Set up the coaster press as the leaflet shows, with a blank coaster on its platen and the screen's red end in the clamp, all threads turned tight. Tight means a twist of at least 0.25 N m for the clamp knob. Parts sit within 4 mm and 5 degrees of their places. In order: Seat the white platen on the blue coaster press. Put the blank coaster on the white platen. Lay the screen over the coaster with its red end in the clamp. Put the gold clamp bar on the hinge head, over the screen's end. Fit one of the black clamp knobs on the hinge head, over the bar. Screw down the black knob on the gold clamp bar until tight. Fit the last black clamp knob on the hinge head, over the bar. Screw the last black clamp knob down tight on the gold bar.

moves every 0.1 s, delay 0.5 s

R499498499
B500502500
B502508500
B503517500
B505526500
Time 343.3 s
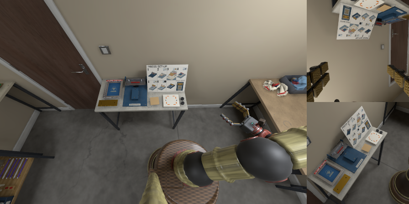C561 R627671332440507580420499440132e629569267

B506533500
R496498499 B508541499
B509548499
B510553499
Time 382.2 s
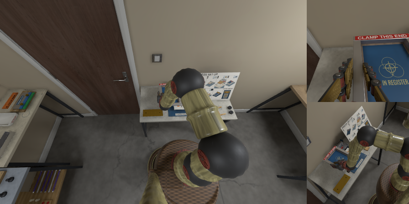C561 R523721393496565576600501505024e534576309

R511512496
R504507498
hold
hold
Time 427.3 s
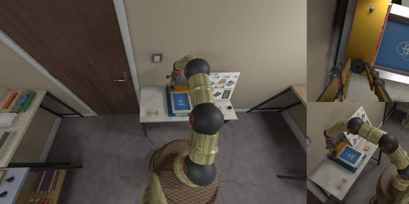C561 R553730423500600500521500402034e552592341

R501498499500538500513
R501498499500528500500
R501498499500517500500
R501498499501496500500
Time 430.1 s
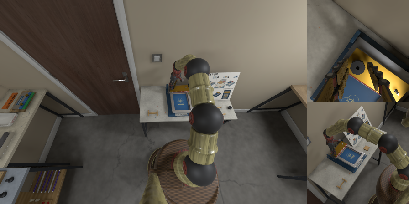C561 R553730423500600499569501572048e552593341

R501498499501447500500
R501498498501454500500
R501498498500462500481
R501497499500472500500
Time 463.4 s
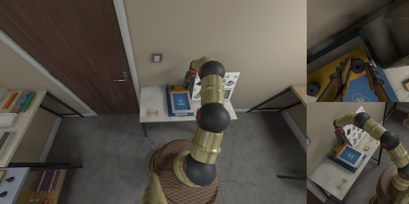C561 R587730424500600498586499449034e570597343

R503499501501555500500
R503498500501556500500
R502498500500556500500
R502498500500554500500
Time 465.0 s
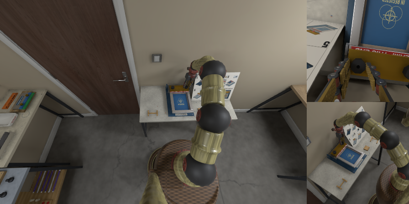C561 R588730424500600500404500472043e570596341

R500498499500445500500
R500498499501446500500
R500498498501446500500
R500498498500445500500
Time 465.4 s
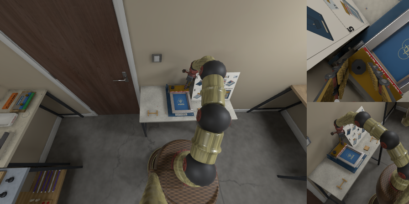C561 R587730424499600500452500412047e570596341

R500498499500445500500
R500498499501446499500
R500498499501446499500
R499498498500445500500
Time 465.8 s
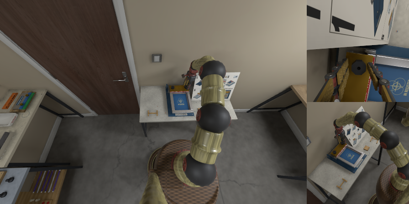C561 R588730424500600500532500405047e570596341

R499498499500445500500
R500498499501446500500
R500498499501446499500
R500498498500445499500
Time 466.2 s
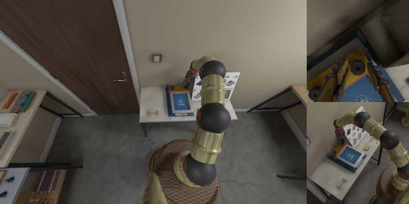C561 R588730424500600500591500459047e570596341

R500498499500445500500
R500499499501445500500
R500498499501446500500
R500498498500446499500
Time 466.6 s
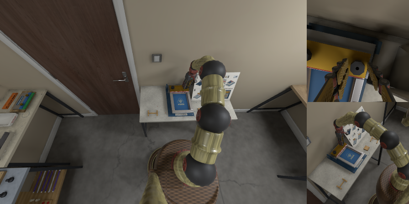C561 R587730424500600500592500539047e570596341

R500498499500445499500
R499498499501446500500
R499498499501454500500
R500498498500463500481
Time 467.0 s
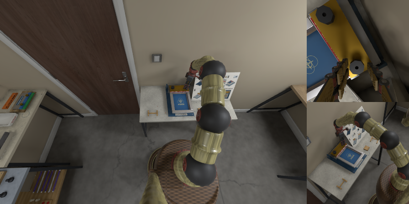C561 R588730424500600500534500594047e570596341

R500498498500473500500
R500498499500481500500
R500498499500490500500
hold
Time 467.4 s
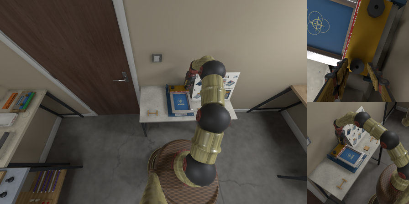C561 R588730424500600500454500589047e570595341

hold
hold
hold
hold
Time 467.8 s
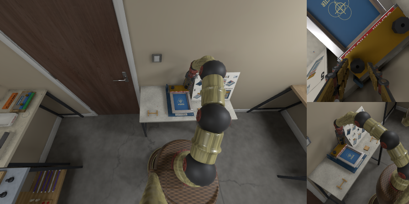C561 R588730424500600500421500561044e570596341

R499498499501514500490
R499498499500529500500
R499498499500541500500
R499498499500550500500
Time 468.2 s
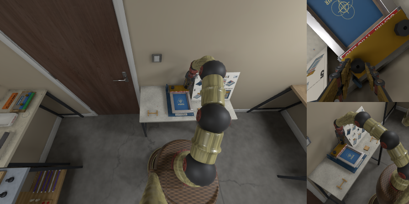C561 R588730424500600500419500559035e570596341

R499498500500555500500
R499498500500556500500
R499498500500555501500
R499498501500555501500
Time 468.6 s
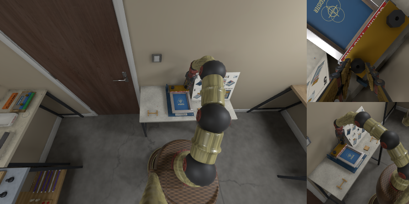C561 R588730424500600500439500579035e570596341

R499498501500556501500
R499498502500556501500
R499498502500555501500
R499498503500555501500
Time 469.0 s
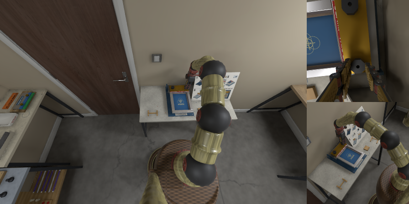C561 R588730424500600500515500599034e570596342

R500498503500556501500
R500498503500556501500
R501498503501556501500
R501498503501555501500
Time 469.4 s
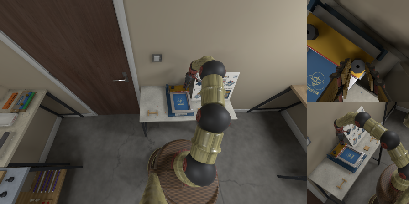C561 R588730424501600500582499557034e570596342

R501498503501555501500
R502498502501556500500
R502498502501556500500
R502498502501556500500
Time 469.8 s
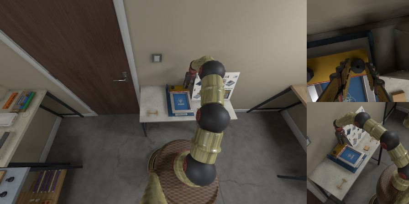C561 R587730424500600498598499478034e570596343

R503498501501555500500
R503498501501555500500
R503498501501556500500
R503498500500556500500
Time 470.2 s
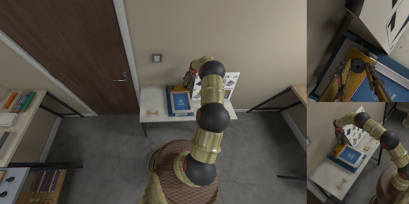C561 R587730424499600498550499414034e570596342

R503498500500555500500
R502498499500554500500
R502498499500547500500
R502498499500539500513
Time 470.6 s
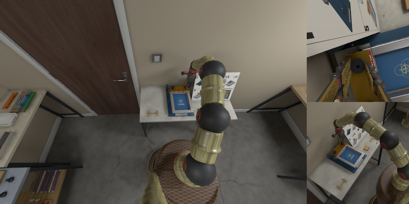C561 R587730424499600499471499404034e571596342

R502498499500529500500
R501498499500517500500
R501498499500497500500
R501498499500477500500
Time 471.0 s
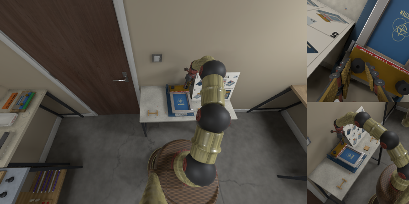C561 R587730424499600500411499454034e571596341

R501498498500460500500
R500498497500450500500
R500498498500446500500
R499498498500445499500
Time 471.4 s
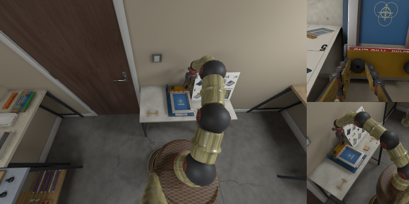C561 R587730424500600501401500486035e570595341

R499499499501445499500
R500499499501445500500
R500498498500446500500
R500497498500446500500
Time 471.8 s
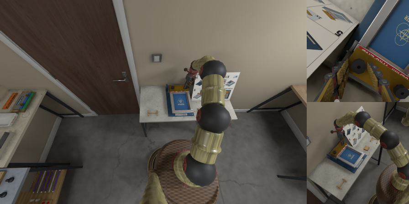C561 R588730424499600500428499431047e570595341

R500498499500445500500
R500498499501445500500
R500499499501445499500
R500498499501446499500
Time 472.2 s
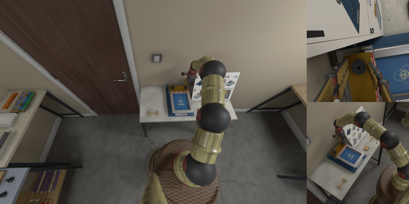C561 R588730424499600500502500400047e570596341

R500498499500446500500
R500498498500445500500
R500498498500445499500
R500498499501446499500
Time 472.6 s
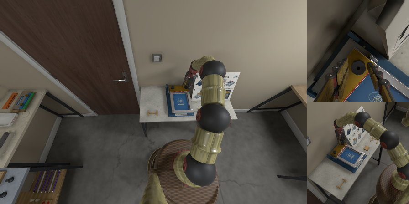C561 R588730424499600500575501433047e570596341

R499498499501446500500
R499498499500445500500
R500498499500445499500
R500498499501445500500
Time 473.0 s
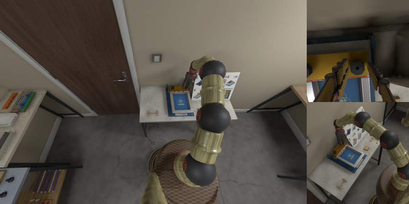C561 R588730424500600500600500510047e570596341

R500498498501446500500
R500498498501446500500
R500498499500445499500
R500498499500447499500
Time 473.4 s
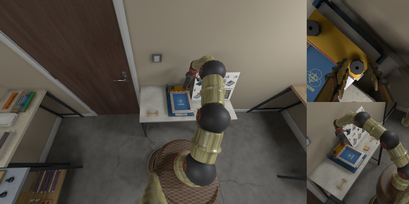C561 R588730424500600500561500579047e570596341

R499498499500454500500
R499498499501462500481
R500498499501472500500
R500498498500481500500
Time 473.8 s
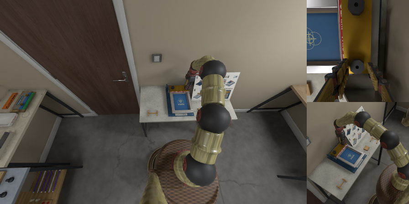C561 R588730424500600501483499599047e570595341

R500498498500491500500
R500498499
R500498499500500500500
hold
